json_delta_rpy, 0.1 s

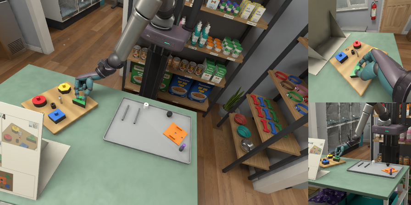R 614 -146 65, 66 13 -74, 19 -98 0, 4, tips 15 33 124, 16 57 126, 7 46 63, -10 42 56, -22 41 51. Base. Camera 997 253 633, -69 -11 -72, -36 91 21

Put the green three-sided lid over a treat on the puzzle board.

{"arm": {"position": {"x": -0.1, "y": 0.1, "z": -0.5}, "grip": 0.00}}
